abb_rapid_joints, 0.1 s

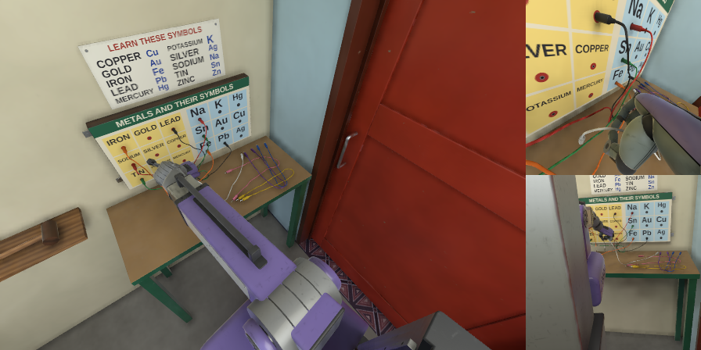R joints 1 82 57 -35 -55 97, 701 -93 124, 39 12 -91, 24 -97 -2, 0, tips 18 39 104, 20 52 102, 7 32 74, -8 28 67, -16 31 58. Torso joints 656. Base. Camera 13 116 855, 48 -46 -74, -69 -72 0
MoveAbsJ [1.3,82.2,56.5,-35.5,-55.5,96.7], vmax, fine, tool0;
g_MoveTo 0.0;
Set_thumb [17.9,39.1,103.6];
Set_index [20.1,52.4,102.2];
Set_middle [6.7,31.5,73.8];
Set_ring [-7.8,28.4,67.0];
Set_little [-16.4,30.5,58.1];
Set_torso [656.5];
Set_base [0.0,0.0,0.0];

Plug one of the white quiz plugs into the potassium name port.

MoveAbsJ [-0.8,85.1,56.6,-38.4,-65.0,105.6], vmax, fine, tool0;
Set_thumb [19.4,50.5,96.4];
Set_index [22.6,42.0,94.9];
Set_middle [6.7,31.5,72.1];
Set_ring [-7.9,28.5,63.5];
Set_little [-16.6,31.2,56.6];
Set_base [0.1,0.0,0.0];
